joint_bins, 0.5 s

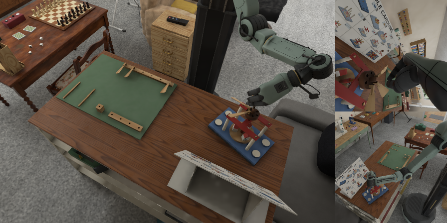R joints -48 43 63 -56 -115 46, 586 320 1147, -18 -51 -84, 87 -48 10, 0, tips 18 48 148, 22 65 150, 8 53 82, -13 49 73. Torso joints 835. Base. Camera 1226 194 1851, -53 -20 -82, -38 92 2

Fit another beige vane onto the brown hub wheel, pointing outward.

137 82 226 134 155 46 17 128 124 128 127 133 128 128 127 131 128 128 131 128 128 128 128
